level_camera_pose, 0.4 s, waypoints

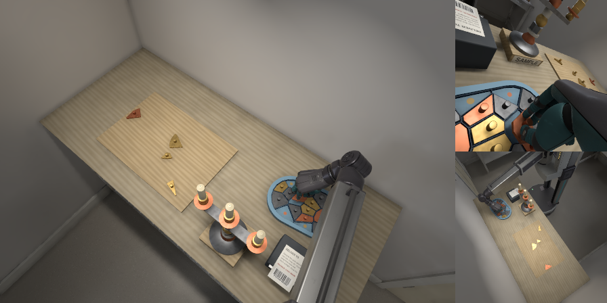R 272 907 332, 0 100 1, -100 0 -5, 8, tips 15 37 122, 24 62 123, 7 59 123, -8 30 72, -17 31 65. Base. Camera 971, 1 87 49, 100 -1 0
R568727333500600501400500495008t500500500i500500500m500500500r500500500l500500500 B500500500

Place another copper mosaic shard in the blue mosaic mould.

R568727333500600501400500495000t501503499m500497499l501500500
